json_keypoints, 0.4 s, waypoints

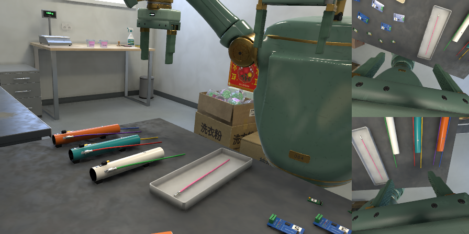R 423 -341 266, 0 0 -100, 0 -100 0, 77. L 412 -7 329, 0 0 -100, 0 -100 0, 110. Camera 1000 189 344, -75 -59 -29, -63 77 7
{"right": {"points": [422.8, -340.2, 386.1, 422.4, -292.3, 265.9, 422.9, -389.2, 266.4]}, "left": {"points": [411.7, -7.0, 449.1, 411.7, -72.0, 329.1, 411.4, 58.0, 329.1]}}

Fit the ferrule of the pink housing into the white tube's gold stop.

{"right": {"points": [409.3, -238.6, 309.7, 408.4, -205.0, 189.8, 409.6, -270.9, 189.5]}, "left": {"points": [411.9, -6.9, 449.0, 411.9, -71.9, 329.1, 411.6, 58.1, 329.0]}}
